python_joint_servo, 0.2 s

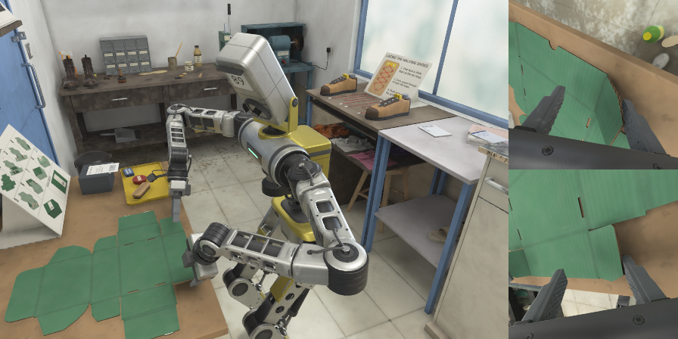R joints 90 51 -99 131 -109 49 -88, 373 -52 873, 26 52 -81, -3 -84 -55, 68. L joints 71 78 -78 127 -85 53 -133, 379 194 872, 23 -53 -81, 2 84 -54, 68. Torso joints 329. Base. Camera 488 925 1563, -33 -81 -48, -92 39 -1
right.servo_j([1.570, 0.885, -1.733, 2.288, -1.904, 0.858, -1.531])
right.gripper.move(0.068)
left.servo_j([1.241, 1.360, -1.367, 2.222, -1.475, 0.932, -2.313])
left.gripper.move(0.068)
torso.move(0.329)
base.move(0.000, 0.000, 0.000)

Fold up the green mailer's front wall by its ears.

right.servo_j([1.512, 0.943, -1.729, 2.292, -1.928, 0.745, -1.566])
right.gripper.move(0.042)
left.servo_j([1.192, 1.389, -1.368, 2.190, -1.360, 0.840, -2.432])
left.gripper.move(0.042)
